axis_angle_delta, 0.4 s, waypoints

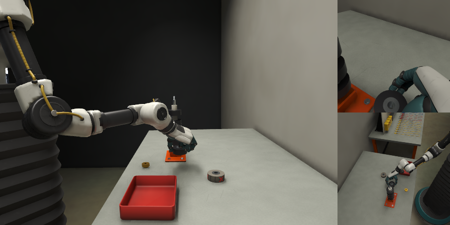R 506 -341 77, 31 39 -86, 79 -62 1, 52, tips 14 13 124, 24 80 125, 6 80 125, -10 41 57, -21 41 52. Base. Camera -146 -886 344, 73 67 -14, 67 -74 -3

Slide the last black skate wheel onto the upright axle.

position: 0.8 1.0 10.0; rotation: 0.54 0.45 0.71 0.2; gripper: 3.7; thumb: 0.2 1.5 -0.2; index: 0.0 -0.7 0.0; middle: 0.0 -0.7 -0.1; ring: -0.1 0.1 -0.1; little: 0.0 0.0 0.0
base: 0.0 0.0 0.0
